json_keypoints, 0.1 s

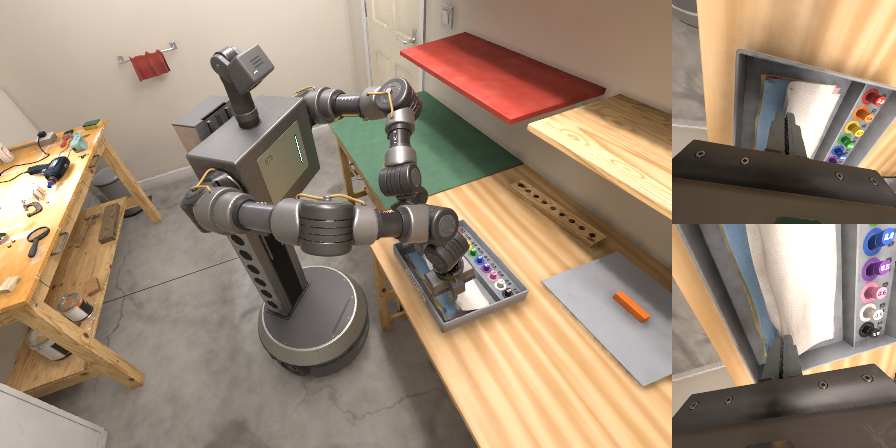R 662 -127 61, 11 12 -99, 72 68 16, 2. L 548 -2 61, 11 10 -99, 72 68 15, 2. Base. Camera 713 -656 860, -41 59 -70, 89 43 -16
{"right": {"points": [649.1, -140.7, 179.2, 654.6, -134.1, 59.1, 670.3, -119.4, 62.6]}, "left": {"points": [533.9, -14.2, 179.9, 555.5, 5.0, 62.9, 539.7, -10.0, 59.6]}, "base": [0.0, 0.0, 0.000]}

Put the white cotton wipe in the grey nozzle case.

{"right": {"points": [642.7, -145.6, 168.1, 646.5, -141.4, 47.8, 660.9, -127.8, 50.4]}, "left": {"points": [527.9, -20.6, 168.7, 548.3, -2.6, 51.2, 530.2, -19.8, 48.1]}}
